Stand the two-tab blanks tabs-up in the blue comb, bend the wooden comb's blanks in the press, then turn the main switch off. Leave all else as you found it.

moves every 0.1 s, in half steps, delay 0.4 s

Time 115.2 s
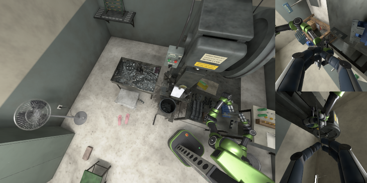C570 R784810274447451569460443429000t500491645i512509646m488509647e753823154 L765815284532535412553571547000t500506644i512493646m488494646e692809257

R526532478460516521500 L533546516543492519500
R528532478458516521500 L535548517545492519500
R528532478458516521500 L535550517545492519500
R528532480458518521500 L535550517545492519500t500482490i500516492m500516492
R526532480458518521500 L537550517543490519500
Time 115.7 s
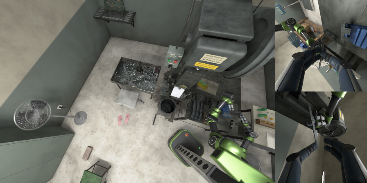C570 R789815270455458579461430440015t500483645i512515646m488516647e751826149 L768818290532549419547566559000t500506644i512494646m488493646e694807258

R526532480458518521500 L537548517543490519500t500480488i500518490m500518490
R528532480460516523500 L537550517545490519500t500477486i500521489m500520489
R527538482460516523500 L537550517545492519500t500476485i500521488m500521488
R527546482458516521500 L535552517545492517500t500476486
R525562482458518521500 L533554518543492517500
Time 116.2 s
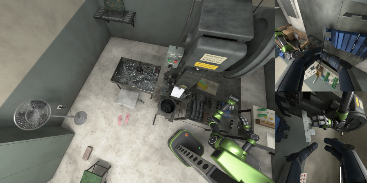C570 R795823266470477592468411467016t500483645i512516646m488516647e748828144 L775829294527575439535551579000t500506644i512494646m488494646e700807253

R523580484458518521500 L529558520541492517500
R521598485458516521500 L521560520537492515500
R519608485458516521500 L513558519529494512500
R517604487463514519500 L505540512520496507500
R513588489469512516500 L500522506t500479488i500519490m500520490
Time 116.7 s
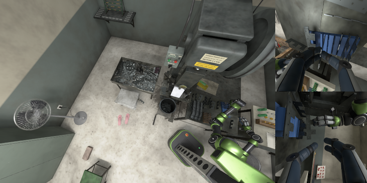C570 R800832263482501598480402497016t500483645i512516646m488516647e749828144 L783840299519592466524529593000t500506644i512494646m488494646e705808247

R509558493 Lt500484492i500515493m500515492
R502530494490504505500
R500510498
Lm500516492
hold
